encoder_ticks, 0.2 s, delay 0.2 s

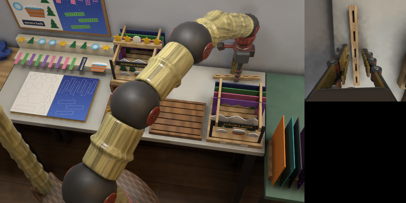R joints -7 57 19 50 2 51 57, 819 103 33, 5 3 -100, -78 -63 -6, 30. Torso joints 254. Base. Camera -62 -368 1172, 39 45 -81, 70 -71 -6
1970,2696,2261,2615,2071,2631,2694,30,254,0,0,2048

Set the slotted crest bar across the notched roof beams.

1970,2705,2260,2610,2070,2630,2695,0,254,0,0,2048
